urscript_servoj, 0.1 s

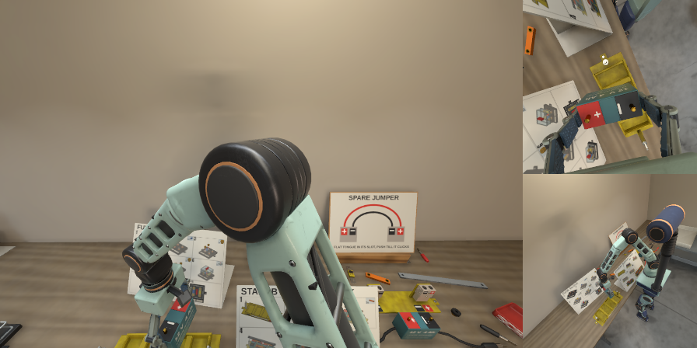R joints -41 28 20 110 -13 44 -12, 278 382 199, 0 0 -100, -98 18 0, 109. Torso joints 450. Base. Camera 12 136 798, 90 0 -44, 0 -100 0
servoj([-0.7167, 0.4881, 0.3415, 1.9225, -0.2264, 0.7720, -0.2033])
rq_move(53)
set_torso([0.450])
set_base([0.000, 0.000, 0.0000])

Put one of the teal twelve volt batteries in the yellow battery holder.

servoj([-0.7710, 0.5285, 0.3740, 1.8967, -0.2635, 0.7605, -0.2379])
rq_move(74)
set_base([0.000, 0.000, -0.0001])
